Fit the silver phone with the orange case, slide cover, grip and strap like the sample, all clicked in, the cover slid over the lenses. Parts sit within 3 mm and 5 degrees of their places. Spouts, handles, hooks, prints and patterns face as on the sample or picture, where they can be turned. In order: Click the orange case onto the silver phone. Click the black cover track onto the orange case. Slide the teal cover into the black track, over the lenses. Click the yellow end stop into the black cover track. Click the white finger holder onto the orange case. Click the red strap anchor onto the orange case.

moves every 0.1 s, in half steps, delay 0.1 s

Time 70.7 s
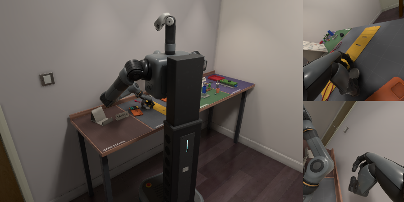C525 R465630663464593502407464495005t517531608i525561609m506544575r487540566e593612653 L485699640500600500404500473018t517477608i526428609m506456575r487460566e422641561

Li500503499
Lt501498499m500500497r500500497
Lt501497499i500503499m500500497r500499498
Lt500496499r500499498
Li500504499m500500498
Lt500495499m500500498r500500498
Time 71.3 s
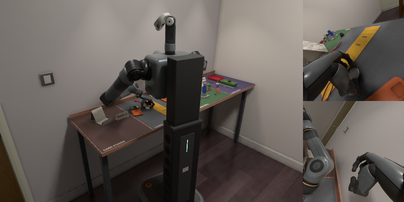C525 R465630663464593502407464495005t517531608i525561609m506544575r487540566e593612653 L485699640500600500404500473018t517477607i526429608m506456570r487459562e422641561

Li500505499m500500498
Lt501494499i499506499m500500497r500499498
L500494500
L500488500t501492498i499507498m500499498r500499498
L500478500
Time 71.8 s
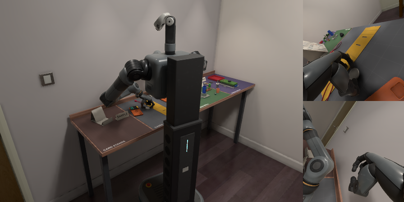C525 R465630663464593502407464495005t517531608i525561609m506544575r487540566e593612653 L485698640500600500404500472018t516477608i526430609m506456566r487458559e422641561

L498470500502500500500t502492498i500508497m500499498r500499498
L495472495510498499500
L488476488520494501500
L469474477526490502500
L450468466528486502500
